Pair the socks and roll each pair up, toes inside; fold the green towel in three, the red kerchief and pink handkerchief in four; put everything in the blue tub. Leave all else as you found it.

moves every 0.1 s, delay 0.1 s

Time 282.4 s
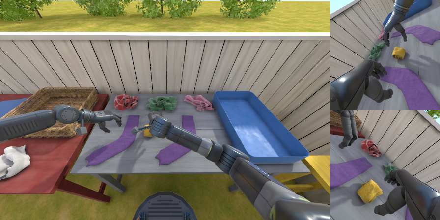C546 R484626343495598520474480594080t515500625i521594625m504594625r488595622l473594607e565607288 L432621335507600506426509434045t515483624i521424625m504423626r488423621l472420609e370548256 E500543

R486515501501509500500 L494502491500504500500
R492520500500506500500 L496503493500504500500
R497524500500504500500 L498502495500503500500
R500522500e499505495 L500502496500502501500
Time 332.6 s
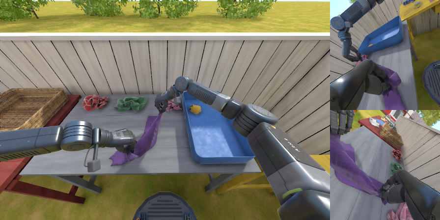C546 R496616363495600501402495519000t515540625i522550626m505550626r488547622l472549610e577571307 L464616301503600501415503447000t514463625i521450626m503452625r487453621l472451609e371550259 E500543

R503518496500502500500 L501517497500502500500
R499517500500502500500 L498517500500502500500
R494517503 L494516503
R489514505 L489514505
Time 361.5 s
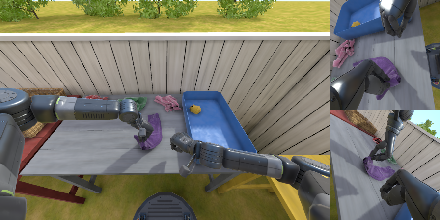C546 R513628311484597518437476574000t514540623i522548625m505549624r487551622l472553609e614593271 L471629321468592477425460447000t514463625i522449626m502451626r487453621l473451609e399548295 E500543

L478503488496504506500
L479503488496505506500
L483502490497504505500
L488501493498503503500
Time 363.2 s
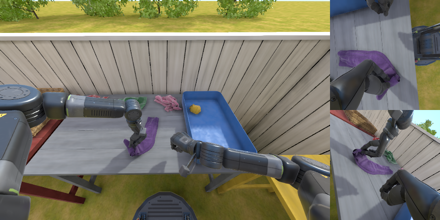C546 R513628311484597518437476574000t514540623i522548625m505549624r487551622l472553609e614593271 L459631315444572460438431462000t514463625i522450626m502451626r487453621l473451609e404547298 E500543

L508509507501498499500
L509508507504498495500
Ri500502500 L509506507506497491500e494502497
L508505506507497489500
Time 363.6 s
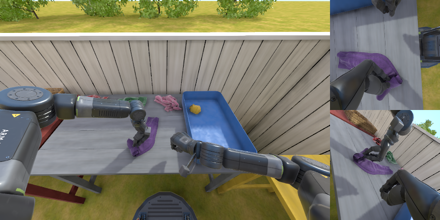C546 R513628311484597518437476574000t514540623i522548625m505549624r487551622l472553609e614593271 L463636318447575460437434459000t514463625i522450626m502451626r487453621l473451609e408550301 E500543

L507504505508498489500
L506503504508499490500
L505502503507499492500
L503501502505499494500
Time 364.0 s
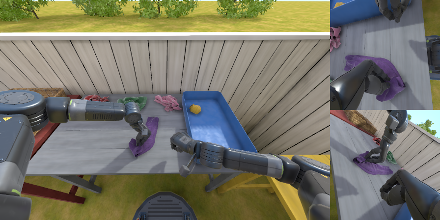C546 R513628311484597518437476574000t514540623i522548625m505549624r487551622l472553609e614593271 L467638321460586467430449450000t514463625i522449626m502451626r487453621l473451609e403551298 E500543

hold
L501499499
L501499499
Ri501502500
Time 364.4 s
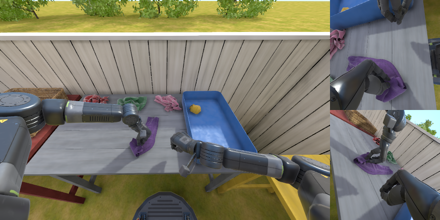C546 R513628311484597518437476574000t514540623i522548625m505549624r487551622l472553609e614593271 L468638322464588470428453448000t514463625i522449626m502451626r487453621l473451609e401552297 E500543

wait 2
L501500500
L502502502501500499500
L504503503
L505502504502499499500
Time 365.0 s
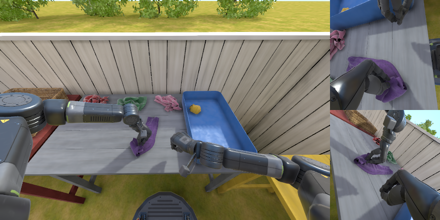C546 R513628311484597518437476574000t514540623i522548625m505549624r487551622l472553609e614593271 L468639322465589470428454448000t514463625i522449626m502451626r487453621l473451609e401553297 E500543

L505500505503498498500
L505500505503498497500
L505500504504498496500
L505499503504499497500
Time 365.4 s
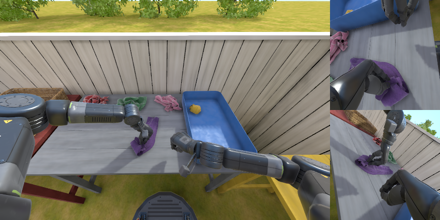C546 R513628311484597518437476574000t514540623i522548625m505549624r487551622l472553609e614593271 L471640325468591473428458445000t514463625i522449626m502451626r487453621l473451609e402554297 E500543

L504499502503499497500
L502499502
hold
hold
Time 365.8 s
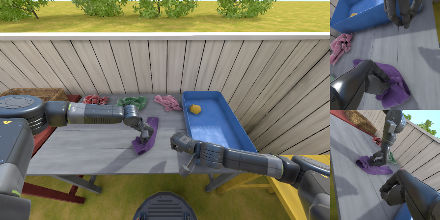C546 R513628311484597518437476574000t514540623i522548625m505549624r487551622l472553609e614593271 L472640326471593476427462443000t514463625i522449626m502451626r487453621l473451609e401554297 E500543

hold
Ri500502500
hold
L500500498502500498500
L498501497506500494500
L496502496509500490500
Ri500502500 L496503497510500489500
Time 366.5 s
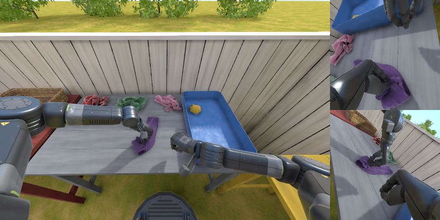C546 R513628311484597518437476574000t514540623i522548625m505549624r487551622l472553609e614593271 L472640326475594479426467441000t514463625i522449626m502451626r487453621l473451609e399555295 E500543

L497503498508500491500
L499502498504500495500
hold
hold
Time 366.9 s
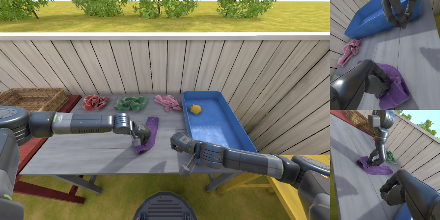C546 R513628311484597518437476574000t514540623i522548625m505549624r487551622l472553609e614593271 L472642325486599490423483439000t514462625i522449626m502451626r487453621l473451609e392558290 E500543

L500499501501499498500
L500499501503499496500t504472488i498514494m503506496r500496501l499496501
L501499501505500494500t502493496i499497500m502494499r500489501l499491501
L502499501506500493500t501509500i499486500m502485499r499479502l499482500e491504491
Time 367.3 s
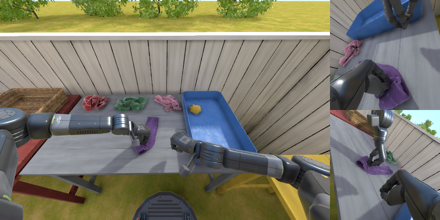C546 R513628311484597518437476574000t514540623i522548625m505549624r487551622l472553609e614593271 L472641326489599491423486438000t514462625i522449626m502450626r487452621l473450609e391559288 E500543

R500499500 L502499501506500492500t500513500i499485500m501486499r500485500l500483500
L502499501506500492500t500515501i499482499m501487499r501490499l501490499
Ri501502500 L501499500505500493500t500512500i500493499m500494500l501495499
L501498500504500494500i500499499m500498500
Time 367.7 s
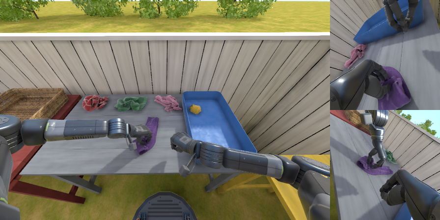C546 R513628311484597518437476574000t514540623i522548625m505549624r487551622l472553609e614593271 L473641327500600500422500437023t515472624i521433626m504434625r487434622l472432610e387562284 E500543

L501498500504500495500l500498500
L501498500503500496500i500502500
L501494500502500498500t500500501
L500488500501500499500
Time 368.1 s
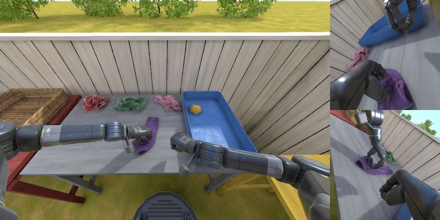C546 R513628311484597518437476574000t514540623i522548625m505549624r487551622l472553609e614593271 L474641327507600505422509438031t515478624i521432625m504432625r488432622l472430609e385564281 E500543

L496481497502500498500t500498500
L493479494502500497500t500496500
L494485495t500496500
hold
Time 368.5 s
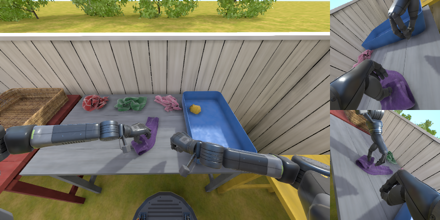C546 R513628311484597518437476574000t514540623i522548625m505549624r487551622l472553609e614593271 L472636327510599508423512438030t515477624i521433625m504432625r488432622l472430609e381562277 E500543

hold
hold
hold
hold
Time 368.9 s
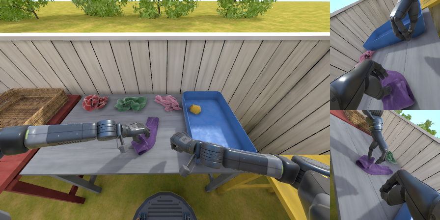C546 R513628311484597518437476574000t514540623i522548625m505549624r487551622l472553609e614593271 L472633326511599508423513438027t515474625i521433625m504432625r488432622l472430609e381561277 E500543

L497497497501500499500t500505500i500495500m500495500r500495500l500495500
Ri500502500 L494496493502500498500
L489496489504500496500
L486497487504501495500m500499500
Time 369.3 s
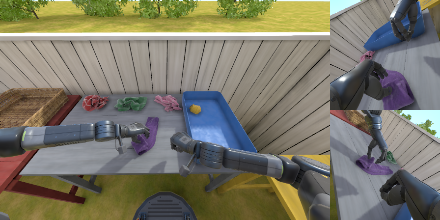C546 R513628311484597518437476574000t514540623i522548625m505549624r487551622l472553609e614593271 L470632325512599509423515438034t515477625i521429625m504429625r488429622l472426609e379561274 E500543

Ri500502500 L484499486505501494500
L485504486505500494500
L486509488504500495500
L489513492503500495500
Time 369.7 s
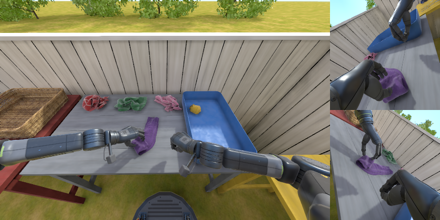C546 R513628311484597518437476574000t514540623i522548625m505549624r487551622l472553609e614593271 L465633320520597516424526440036t515479625i521428625m504428625r488427622l472425609e373563263 E500543

L494517496503500496500
L499519498502500497500
L502515501
L503510503
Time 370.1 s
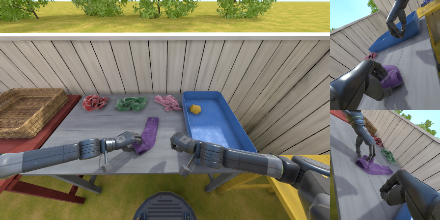C546 R513628311484597519437476574000t514540623i522548625m505549624r487551622l472553609e614593272 L462639317526595520426533441036t515479625i521428625m504428625r488427622l472425609e372568257 E500543

L503504502
L502502500
hold
hold
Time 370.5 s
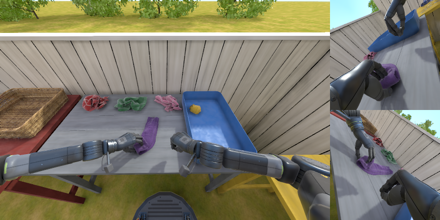C546 R513628311484597518437476574000t514540623i522548625m505549624r487551622l472553609e614593271 L463642318526594520426533441036t515479625i521428625m504428625r488427622l472425609e373571258 E500543

hold
hold
L501499501
Ri501502500
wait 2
Ri500503500 L501499500501500500500t500498500l500501500
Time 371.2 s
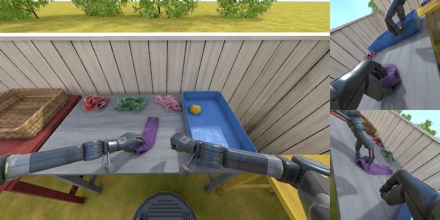C546 R513628311484597518437476574000t514540623i522548625m505549624r487551622l472553609e614593272 L463642318526594520426533441036t515479625i521428625m504428625r488427622l472425609e373571258 E500543

Lt500494500i500504500m500505500r500505500l500505500
L501500500501500499500
L501500500502500498500t500494500i500504500m500505500r500505500l500505500
L501500501502500497500t500495500i500504500m500505500r500505500l500505500
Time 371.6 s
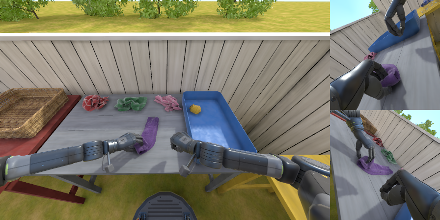C546 R513628311484597518437476574000t514540623i522549625m505549624r487551622l472553609e614593272 L463642318527594522426534442028t515474625i521431625m504432625r488432622l472429609e373572257 E500543

L501500501502499497500t500495500i500504500m500505500r500505500l500505500
L501500501502499498500t500495500i500504500m500505500r500505500l500505500
L501500500502500498500t500495500i500504500m500505500r500505500l500505500
L501500501502500497500t500495500i500505500m500505500r500505500l500505500
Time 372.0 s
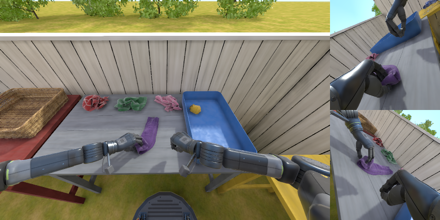C546 R513628311484597518437476574000t514540623i522549625m505549624r487551622l472553609e614593272 L464642319530592525428539443017t515468625i521435625m504437625r488437622l472435609e373575255 E500543

L502501501502500497500t500495500i500505500m500505500r500505500l500505500
L502501501502500497500t500494500i500505500m500506500r500505500l501505500
L502500501503500498500t500494500i500505500m500506500r500505500l501505500
L502500501502500497500t500493499i500506500m500507499r500505500l500505500
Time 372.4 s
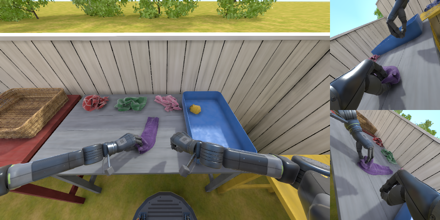C546 R513628311484597519437476574000t514540623i522549625m505549624r487551622l472553609e614593272 L464643320534590528430544444008t515464625i521440626m504442626r488443622l472442609e373578252 E500543

L502500501502500497500t500491499i500507500m500508499r500505500l500505500
L502500502502500498500t500495498i500508499m500508498r500506500l500505500
L502500501502500499500i500509498m500503498r500506500l500505500
L501500501501500499500t500493498i500508498m501505498l500504500
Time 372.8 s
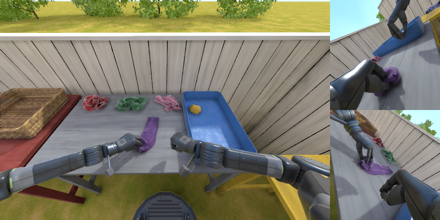C546 R513628311484597519437476574000t514540623i522549625m505549624r487551622l472553609e614593272 L465643320537588530431548445006t515465626i521444627m503446627r487449622l472448609e373581250 E500543

Lt501479493i499511496m501507496r500503499
Lt503466487i498517493m501511495
Lt505458479i498522489m501513493
hold
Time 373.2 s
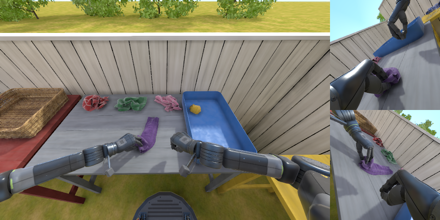C546 R513628311484597519437476574000t514540623i522549625m505549624r487551622l472553609e614593272 L465643320538587531432549446003t515464626i520445627m504446627r487451622l472451609e374582250 E500543

hold
L502498501498499502500
L503496502495499505500
L505493504493498508500
L505491506491497511500
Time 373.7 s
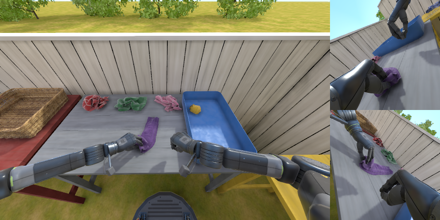C546 R513628312484597519437476574000t514540623i522549625m505549624r487551622l472553609e614593272 L465642321535589528431545444003t515462625i520444627m504445627r487451622l472451609e374579253 E500543

L506491506490496512500e506475533
Ri500502500 L506491506489496511500i499523490
L505490506489495511500
L505490506490494511500
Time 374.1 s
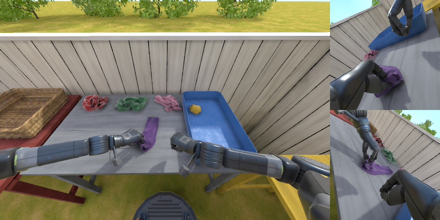C546 R513628311484597519437476574000t514540623i522549625m505549624r487551622l472553609e614593271 L467639322519597516428525435003t515463625i520444626m504446627r487451622l472451609e376570265 E500543

L505490506490493510500
L505491507490493510500
L505492508490493510500
L506494508489493510500
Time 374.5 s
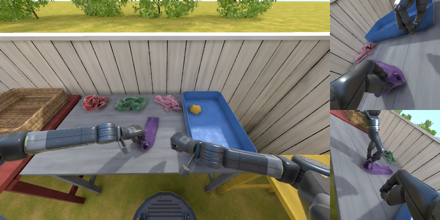C546 R513628311484597519437476574000t514540623i521549625m505549624r487551622l472553609e614593271 L468636325504600503433504426003t515463625i521445627m504446627r487451622l472451609e381565275 E500543

L506496509489493509500
L505497509489493508500
L505498509489492508500
L505499509489492508500
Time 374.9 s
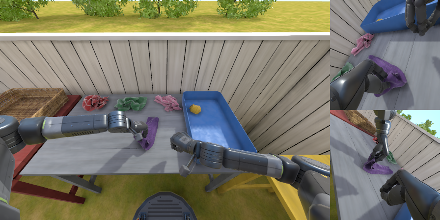C546 R513628311484597518437476574000t514540623i521549625m505549624r487551622l472553609e614593271 L469634328491599486441483421003t515463626i521445627m504446627r487451622l472451609e389562286 E500543

L506499510489492508500
L506499511488492508500
L506499512488492508500e526494519
L506500512489492507500e527495518
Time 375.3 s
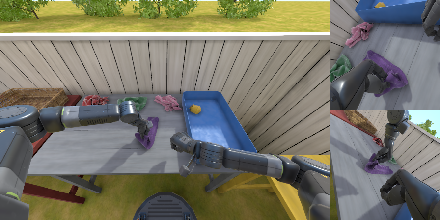C546 R513628311484597518437476574000t514540623i521549625m505549624r487551622l472553609e614593271 L471634331484594471452466419003t515463626i521445627m504446627r487452622l472451609e399560294 E500543

L506502512491490505500
L506503513492488504500
L506504514493487503500
L505506514493488503500
